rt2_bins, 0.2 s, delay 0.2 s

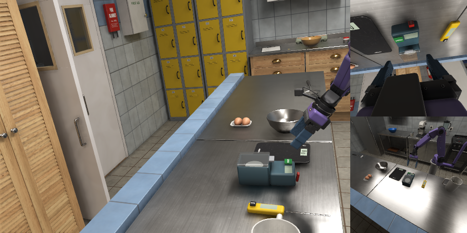R 332 -250 163, 63 4 -78, -7 100 0, 93. Camera 269 783 634, 41 -85 -32, -91 -38 -16

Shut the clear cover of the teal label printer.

1 128 128 128 128 128 128 4
